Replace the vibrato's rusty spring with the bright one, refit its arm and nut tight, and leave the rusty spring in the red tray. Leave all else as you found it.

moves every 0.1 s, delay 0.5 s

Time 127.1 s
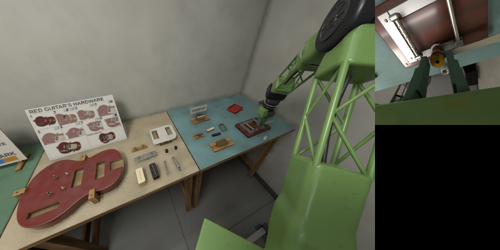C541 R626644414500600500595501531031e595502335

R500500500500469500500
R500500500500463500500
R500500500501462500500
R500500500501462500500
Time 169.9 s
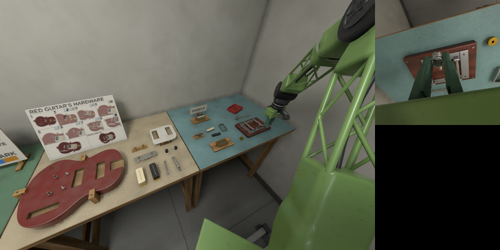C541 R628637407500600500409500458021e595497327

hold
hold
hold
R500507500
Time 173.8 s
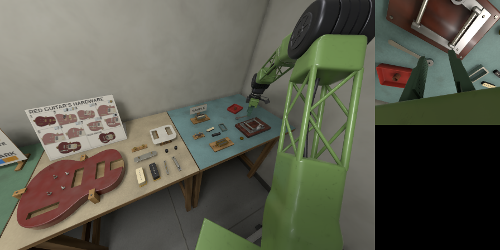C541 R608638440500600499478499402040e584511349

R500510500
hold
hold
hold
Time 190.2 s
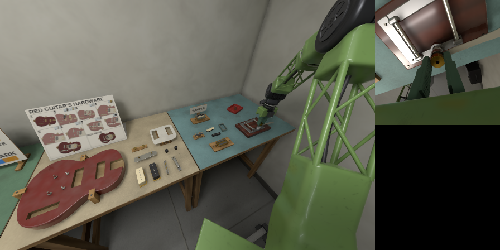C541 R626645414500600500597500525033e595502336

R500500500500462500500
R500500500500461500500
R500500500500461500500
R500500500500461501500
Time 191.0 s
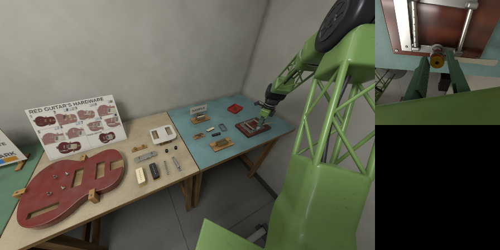C541 R626644414500600500559500581033e595502335

R500500500500461500500
R500500500500461500500
R500500500500461500500
R500500500500461500500
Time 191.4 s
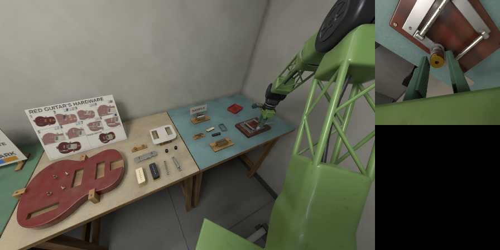C541 R626644414500600500504500600033e595502335

R500500500500461500500
R500499500500461500500
R500500500500461500500
R500500500500460500500
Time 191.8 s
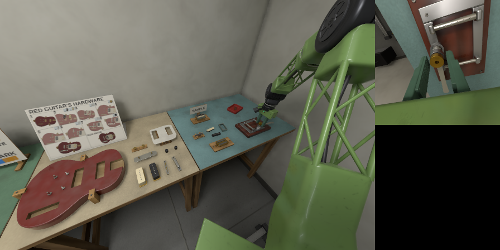C541 R626644414500600500447500585033e595502335

R500500500500460500500
R500500500500461500500
R500500499500461500500
R500500500500461500500
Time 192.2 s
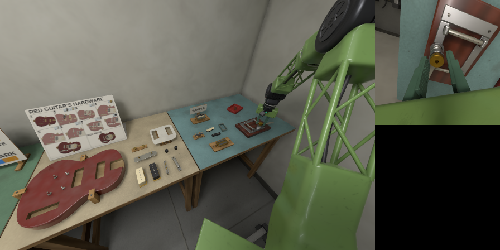C541 R626644414500600500409500541033e595502335

R500499500500461500500
R500500500500461500500
R500500500500461500500
R500500500500461500500
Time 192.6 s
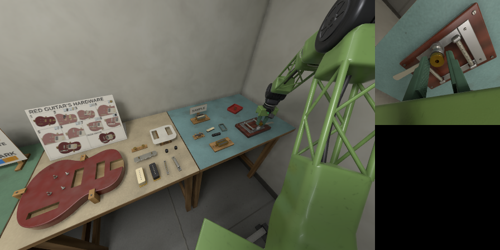C541 R626644414500600500402500482033e595502335

R500500500500461500500
R500500500500461500500
R500500500500461500500
R500499500500461500500
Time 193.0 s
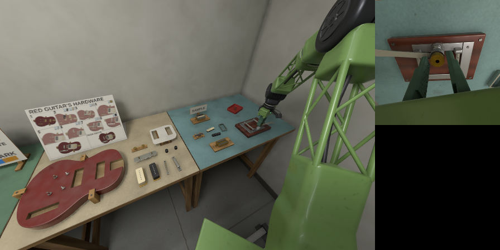C541 R626644414500600500429500430033e595502335

R500499500500461500500
R500500500500461500500
R500500500500461500500
R500500500500464500500
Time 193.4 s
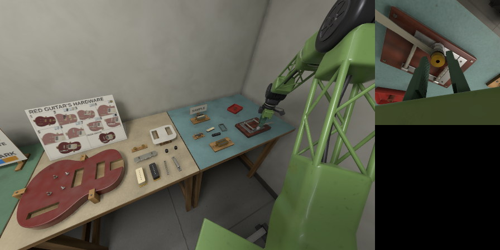C541 R626644414500600500480500402033e595502335

R500500500500477500500
hold
hold
hold
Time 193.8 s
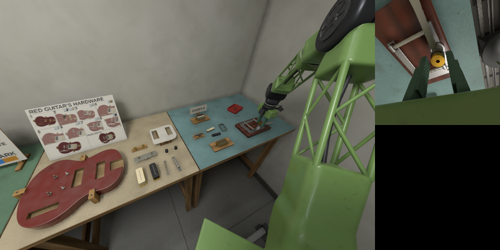C541 R626644414500600500539500408033e595502335

R500500500500500500468
hold
hold
hold
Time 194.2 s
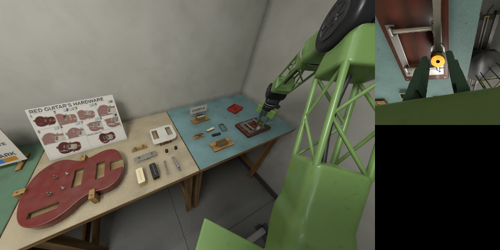C541 R626644414500600500556500417033e595502335

hold
hold
R500500500500509500500
R500500500500525500500
R500500500500536500500
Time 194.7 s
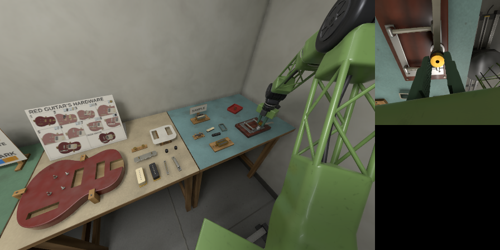C541 R626644414500600500556500417024e595502335

R499500500500539500500
R499500500500539500500
R500500500500539500500
R500500500500539500500
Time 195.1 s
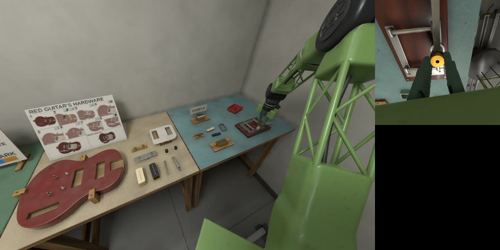C541 R626644414500600500547500412024e595502335

R500500500500539500500
R499500500500539500500
R499500500500539500500
R499500500500539500500
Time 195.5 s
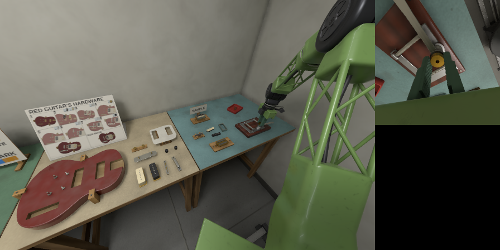C541 R626644414500600500491500400024e595502335

R500500500500539500500
R500500500500539500500
R500500500500540500500
R499500500500540500500
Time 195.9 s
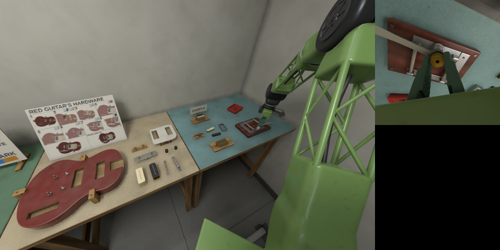C541 R626644414500600500437500423024e595502335

R499500500500539500500
R500500500500539500500
R500500500500539500500
R500500500500539500500
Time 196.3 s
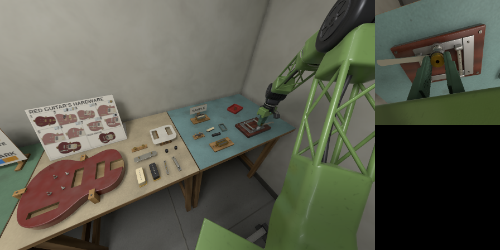C541 R626644414500600500404500472024e595502335

R500500500500539500500
R500500500500539500500
R500500500500539500500
R500500500500539500500
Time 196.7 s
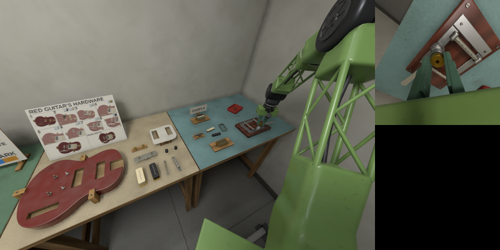C541 R626644414500600500405500531024e595502335

R500500500500539500500
R500500500500539500500
R500500500500539500500
R500500500500540500500
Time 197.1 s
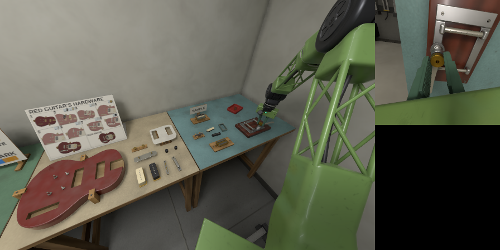C541 R626644414500600500438500579024e595502335

R500500500500540500500
R500500500500539500500
R500500500500539500500
R500500500500539500500
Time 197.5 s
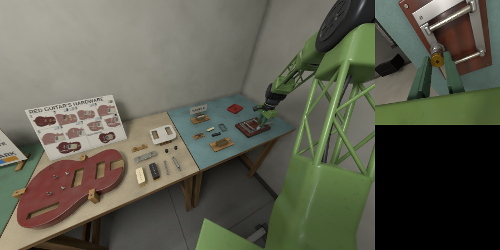C541 R626644414500600500493500600024e595502335

R500500500500539500500
R500500500500539500500
R500500500500539500500
R500500500500530500500
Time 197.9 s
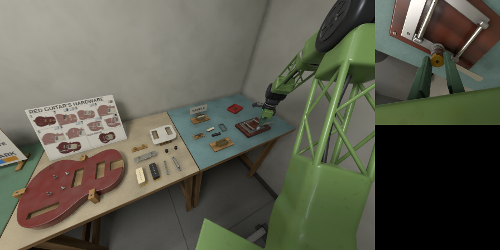C541 R626644414500600500550500587024e595502335

R500500500500515500500
hold
hold
R500500500500499500510
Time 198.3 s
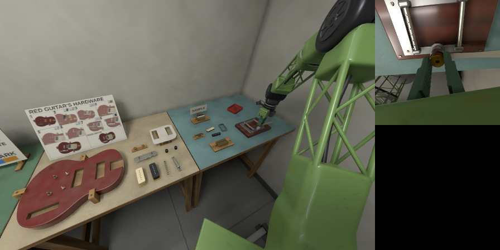C541 R626644414500600500590500544024e595502335

R500500500500500500508
R500500500500500500500
hold
R500500500500497500500
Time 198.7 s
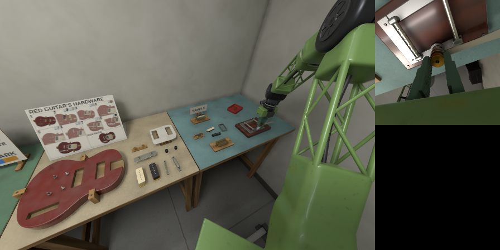C541 R626644414500600500597500524024e595502335

R500500500500483500500
R500500500500469500500
R500500500500462500500
R500500500500461500500
